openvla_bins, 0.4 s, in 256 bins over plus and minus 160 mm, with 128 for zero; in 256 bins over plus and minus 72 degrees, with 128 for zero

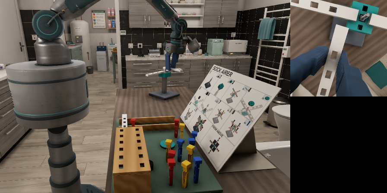R 162 -166 1197, -9 91 41, 79 -19 59, 21. Base. Camera 413, -1 -95 -31

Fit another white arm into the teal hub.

141 119 156 128 123 126 0 128 128 128
